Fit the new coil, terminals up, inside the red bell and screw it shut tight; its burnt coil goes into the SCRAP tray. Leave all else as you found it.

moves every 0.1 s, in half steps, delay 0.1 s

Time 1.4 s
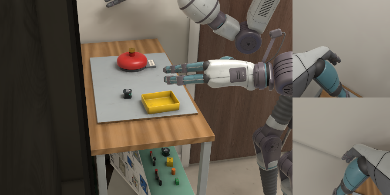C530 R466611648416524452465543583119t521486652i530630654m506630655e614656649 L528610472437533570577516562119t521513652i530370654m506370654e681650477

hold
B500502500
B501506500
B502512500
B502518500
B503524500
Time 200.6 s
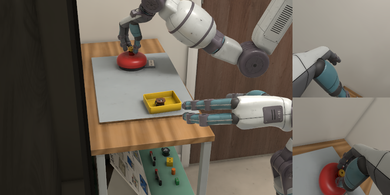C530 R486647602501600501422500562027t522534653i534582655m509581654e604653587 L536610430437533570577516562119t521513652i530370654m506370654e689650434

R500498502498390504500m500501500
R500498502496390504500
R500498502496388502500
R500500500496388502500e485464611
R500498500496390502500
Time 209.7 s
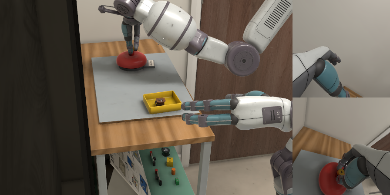C530 R486647602500600500522500598013t521541653i534576654m509574653e584639557 L536610430437533570577516562119t521513652i530370654m506370654e689650434

Rt501507498i499496499m500499499
Rt499500500i500501500m500501500
hold
Rt500500499i500501500m500501500
R500500500500498500500t500500499i500501500m500502500
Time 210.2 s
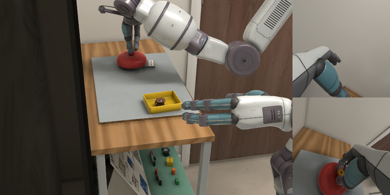C530 R486647602500600500522500598017t521539653i535578655m509575653e584639557 L536610430437533570577516562119t521513652i530370654m506370654e689650434

R500500500500494500500t500499500i500502500m500503501
R498500502500462502500t500497500i500505500m500505500e528530554
R498500504500420502500t500496500i500504500e559552589
R502502504500396502500t500498500i500502500m500502500
R502498502498390502500t500499500e573544590
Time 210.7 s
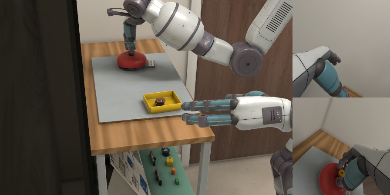C530 R485648603501600501482499598025t521535653i535582655m509580653e590645567 L535610430437533570577516562119t521513652i530370654m506370654e689650434

R502500500498388502500m500501501
R500500500498388504500t500499500i499500500m500501501
R500500500498390504500m500501501e547512614
R500498502496390504500m500501501
R500498502496390504500
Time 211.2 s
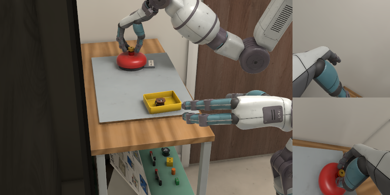C530 R486648602501600502406500535027t521534653i534582655m509581654e606653594 L536610430437533570577516562119t521513652i530370654m506370654e689650434

R500498502496390502500m500501500
R500500500496390502500e483464609
R500498500496390502500
R498500498496388502500e451448580
R498496500496392502500
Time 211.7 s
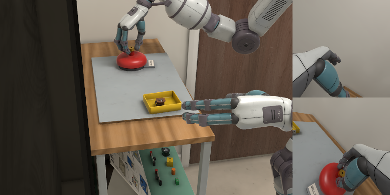C530 R486648602500600503422502438028t521534653i534582655m509582655e605645625 L536610430437533570577516562119t521513652i530370654m506370654e689650434

R498498500494426500500
hold
hold
R500496500500500500500
R500498500i500499500m500499500
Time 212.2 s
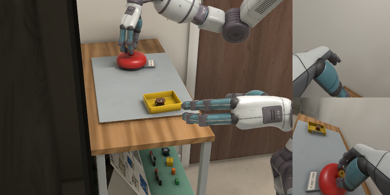C530 R486648602500600500455500411028t521534653i534582655m509582655e596637634 L536610430437533570577516562119t521513652i530370654m506370654e689650434

Rt500503501i500496500m500495500
Ri500495500
Rt500504500i500495500m500495500
R500498500t500499500i500495500m500496500
Rt501508498i499498499m500497499
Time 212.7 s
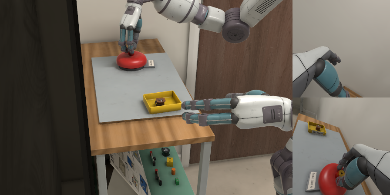C530 R486647602500600500455500411020t521536654i534576655m509576655e596637634 L536610430437533570577516562119t521513652i530370654m506370654e689650434

R498498500500504500500t502519494i499494497m500494496
R500500500500538500500t503527491i498491496m499490495e526524478
R500500500500582498500t503529490i498489496m499489495
R500498500500606498500t503533487i498485495m499487494e557556434
R500498500500610500500
